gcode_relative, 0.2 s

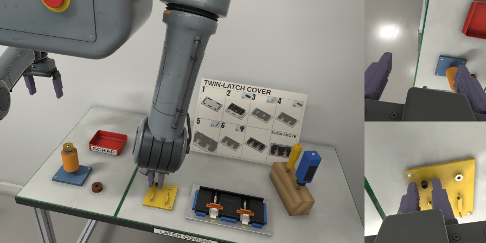R 239 -137 834, 0 0 -100, 0 -100 0, 22. L 360 308 1049, 0 -6 -100, -1 -100 6, 94. Base. Camera -504 -308 1614, 82 11 -56, 19 -98 8

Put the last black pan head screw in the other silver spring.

T1 G91 G1 X0.0 Y0.0 Z0.0 A0.0 B0.0 C0.0 S0.0
